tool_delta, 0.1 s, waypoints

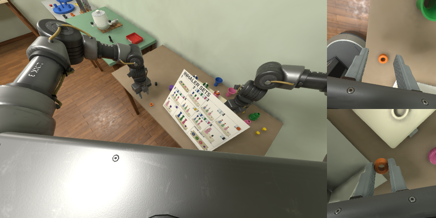R 382 582 289, 0 100 0, 99 0 17, 24. L -132 604 435, 0 100 0, 77 0 64, 45. Camera 1540, 0 88 47, 100 0 0

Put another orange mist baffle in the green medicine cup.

R592479468500501499494 L454516549500500499500
